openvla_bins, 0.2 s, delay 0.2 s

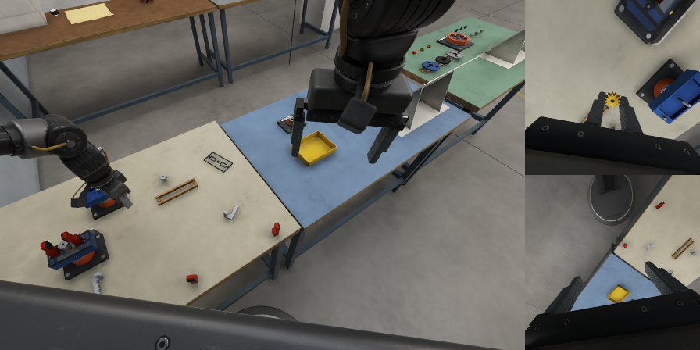R 113 -38 362, 0 59 81, -99 -10 7, 110. L -445 85 741, 0 59 80, -85 -42 31, 25. Camera 762, 0 -59 -81

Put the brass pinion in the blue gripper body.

128 128 128 128 128 128 255 98 109 129 128 97 87 0
